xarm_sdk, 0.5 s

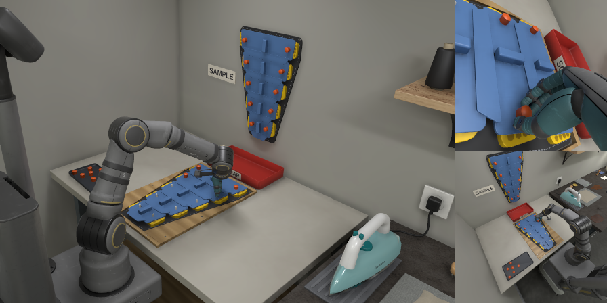R 523 30 33, 0 0 -100, 71 70 0, 13, tips 13 25 105, 18 53 105, 4 50 105. Base. Camera -379 -830 809, 66 60 -44, 69 -73 4
arm.set_servo_cartesian([523.5, 30.4, 32.9, 179.9, -0.1, 134.4])
arm.set_gripper_position(141)
arm.move_thumb(12.9, 25.5, 104.6)
arm.move_index(18.0, 52.9, 105.3)
arm.move_middle(3.5, 50.1, 104.8)
base.move(0.0, 0.0, 0.0)

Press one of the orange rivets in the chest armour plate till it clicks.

arm.set_servo_cartesian([510.3, 20.0, 49.3, 179.9, -0.1, 134.5])
arm.set_gripper_position(267)
arm.move_thumb(12.9, 20.2, 104.6)
arm.move_index(18.0, 58.2, 105.3)
arm.move_middle(3.5, 57.6, 105.7)
base.move(-0.1, 0.0, 0.0)
